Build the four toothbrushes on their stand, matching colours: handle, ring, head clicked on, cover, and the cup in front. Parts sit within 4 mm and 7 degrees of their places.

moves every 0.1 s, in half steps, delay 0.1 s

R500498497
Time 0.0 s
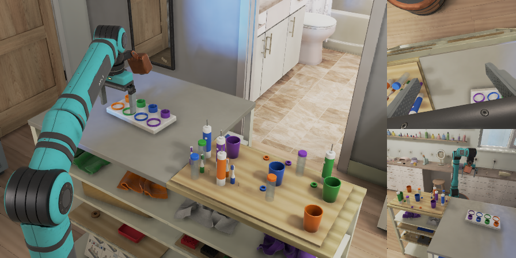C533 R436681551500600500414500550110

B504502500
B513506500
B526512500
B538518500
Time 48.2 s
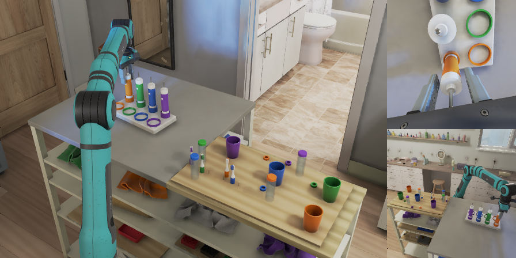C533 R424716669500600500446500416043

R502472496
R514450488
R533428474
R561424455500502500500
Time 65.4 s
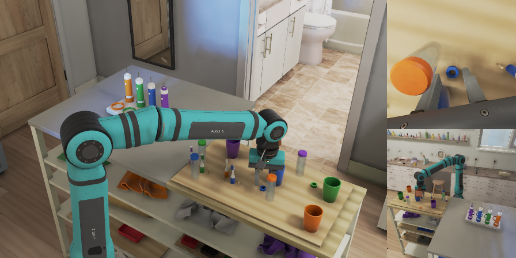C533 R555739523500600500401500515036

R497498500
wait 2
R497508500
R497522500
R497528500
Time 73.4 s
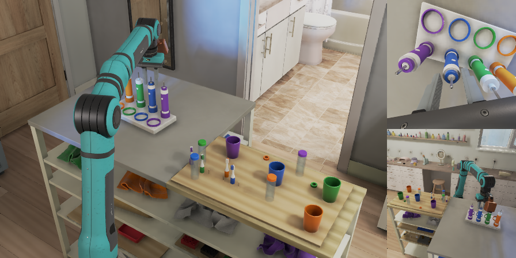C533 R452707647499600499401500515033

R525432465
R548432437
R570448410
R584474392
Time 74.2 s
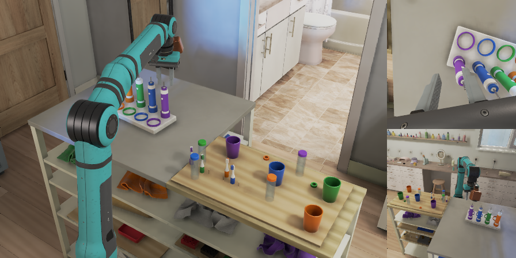C533 R473698620499600500401499516036

R589522377
R589524377
R591524376
R591524376
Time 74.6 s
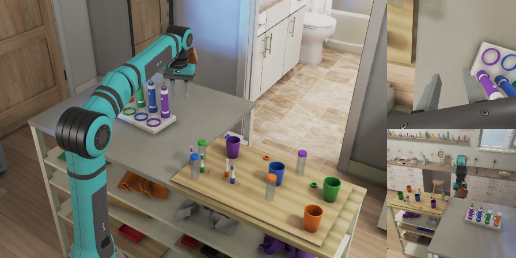C533 R485702603499600500401499516036

R592522377
R593522379
R596522382
R598524385
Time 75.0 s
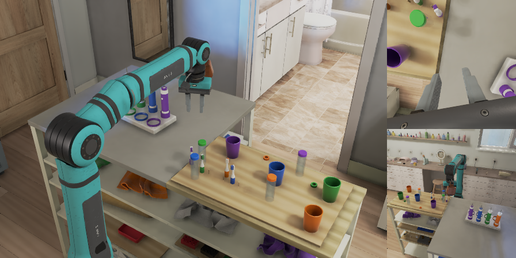C533 R500706584499600500401499516036

R600524386
R604522391
R608524392
R612522397
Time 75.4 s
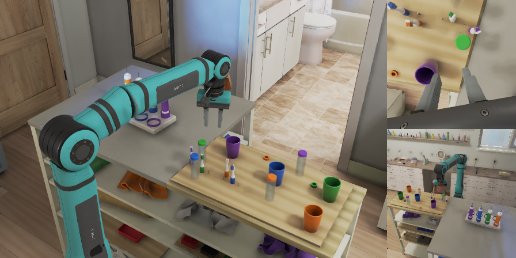C533 R516710566499600500401499516036

R614524400
R618524405
R621524410
R626522416
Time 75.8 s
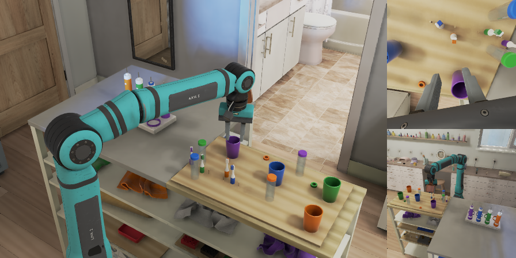C533 R535714551499600500401499516036

R630522424
R635524430
R638524436
R641524443
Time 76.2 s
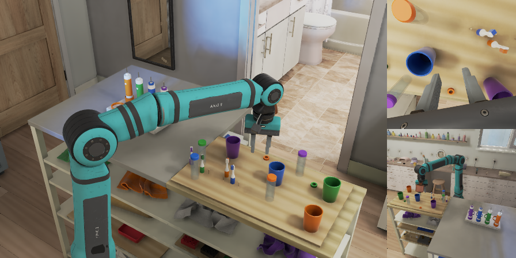C533 R555718538499600500401499516036

R642524450
R642530459
R641538467
R634554474
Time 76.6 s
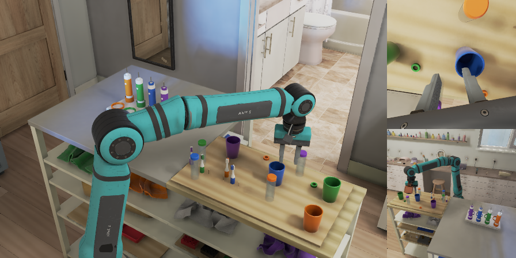C533 R578722531499600500401499516036

R619572481
R590580488
R557574493
R529552496
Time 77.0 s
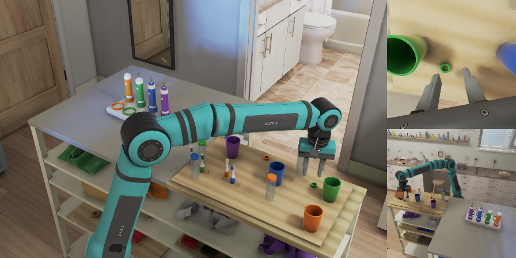C533 R597734528499600500401499516036

R509528498500498497500
R502510499
hold
hold
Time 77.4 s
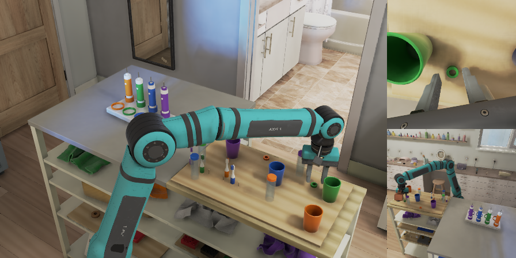C533 R599739527500600500401500515036

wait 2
R496498501
R494498502
hold
R496496501
hold
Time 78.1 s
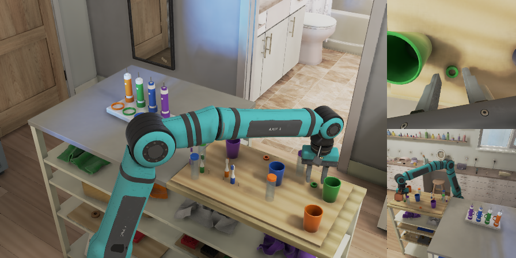C533 R599740528500600500401500515036

hold
R496512498
R494526500
R494528500
R497518500
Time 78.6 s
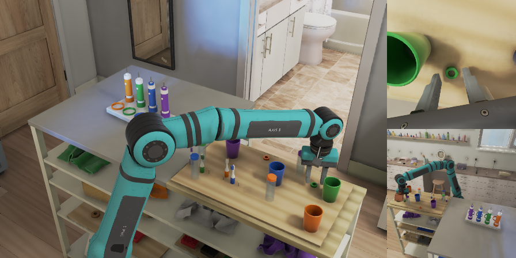C533 R599742528500600500401500515036

hold
hold
hold
R497498500500500500479
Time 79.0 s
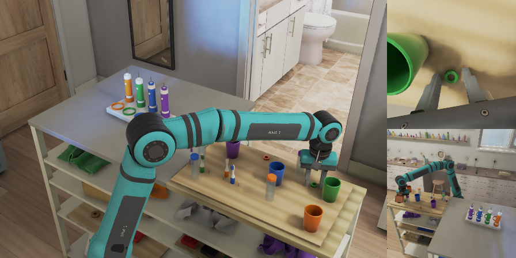C533 R599744528500600500401500515036

hold
hold
hold
hold
R497498500500500500493
R497498500500500500504
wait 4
R497478500
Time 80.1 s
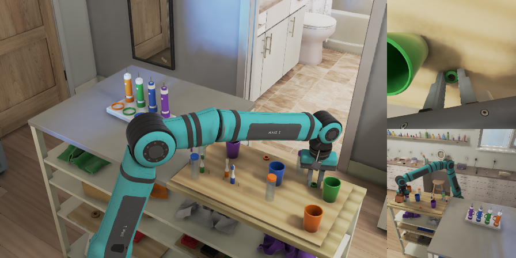C533 R599744528500600500401500515021

R496456501
R487420506
R478392514
R460376530
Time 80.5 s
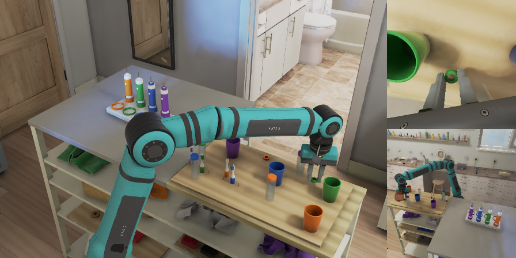C533 R598737528500600500401500515021

R442374543
R422384557
R410396568
R400412577
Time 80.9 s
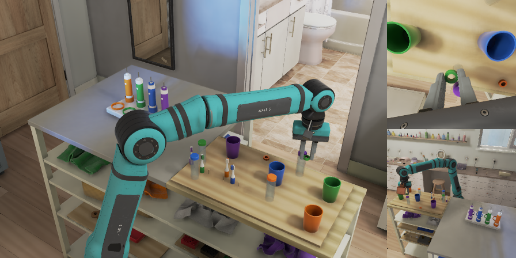C533 R587716537500600500401500515021

R392424583
R388438587
R383448591
R382458593
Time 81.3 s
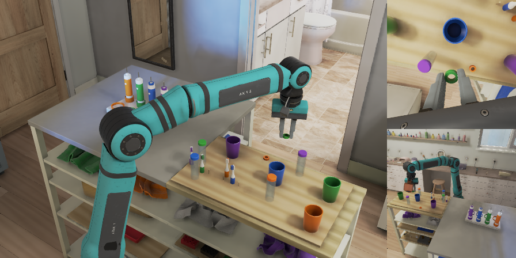C533 R573706549500600499401500515021

R380464594
R379472595
R379476595
R377482597
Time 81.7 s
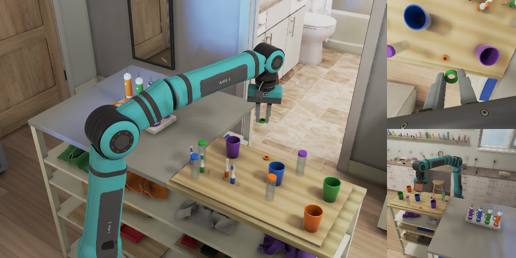C533 R554701564500600499401500515021

R377484597
R376486595
R376488595
R377488597
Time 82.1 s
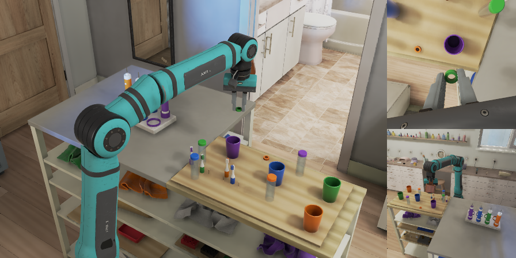C533 R535699580500600499401500515021

R377488597
R377488597
R377488597
R379488595
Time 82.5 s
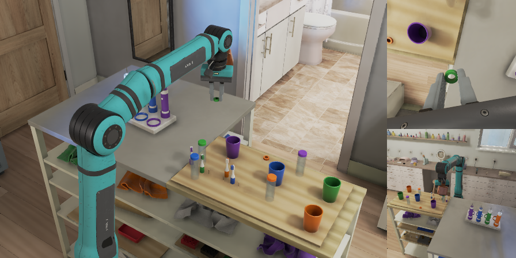C533 R513697597500600499401501515021

R380490597
R379490595
R379490598
R377490597
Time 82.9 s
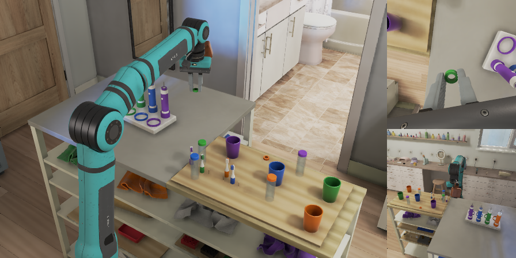C533 R496696611500600499401501515021

R379490595
R379490595
R380492597
R380494597
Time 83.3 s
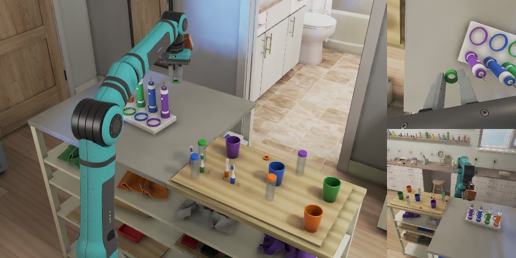C533 R477695627500600499401501515021

R379496595
R379496595
R379498595
R382504593
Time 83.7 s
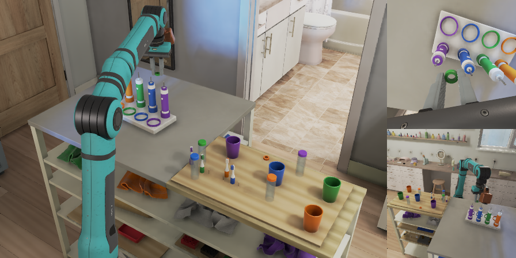C533 R458694642501600499401501515021

R389510589
R412516569
R437518547
R466514525
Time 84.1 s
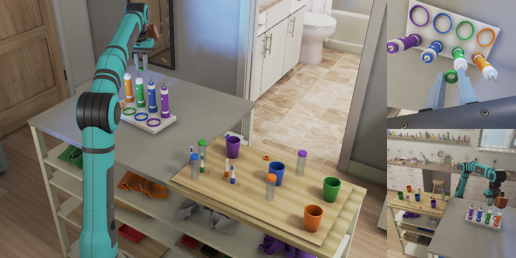C533 R441696656501600499401501515021

hold
hold
hold
hold
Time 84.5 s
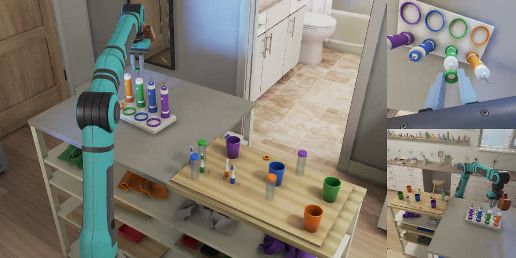C533 R438698659500600500401500515021

hold
hold
hold
R503496495
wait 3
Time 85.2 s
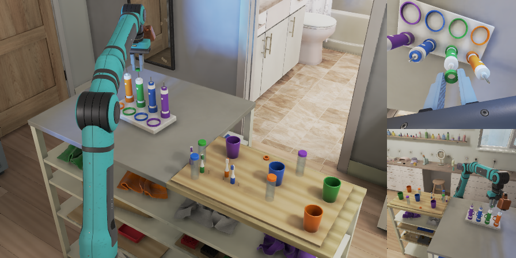C533 R438698658500600500401500515021

hold
R502524496
R502548496
R502554496
R502542496
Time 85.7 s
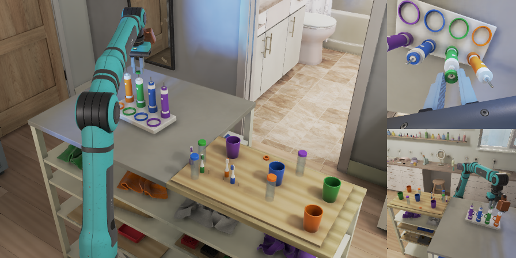C533 R438703658500600499401500515021

R502530496
R500526494
R500514497
R500506497
